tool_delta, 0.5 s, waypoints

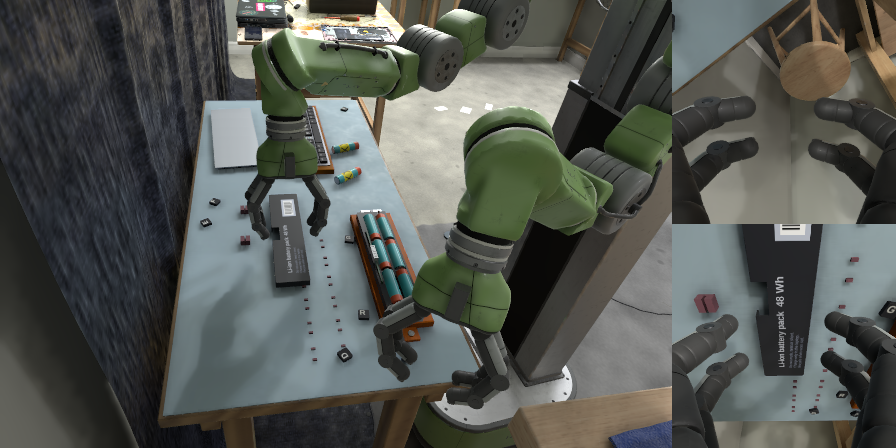R -47 474 568, 4 97 -22, 98 0 18, 68, tips 18 -44 147, 18 40 147, -18 40 147, -18 -40 147. L 130 435 265, -17 92 -35, 90 0 -44, 40, tips 18 28 131, 18 -28 131, -18 -28 131, -18 28 130. Base. Camera 522, 4 63 77, 100 -7 0

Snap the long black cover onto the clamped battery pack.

R487498532501500502481t500512500i500490500m500490500r500510500 L500500500500500500501t500500500i500500500m500500500r500500500 B500500500
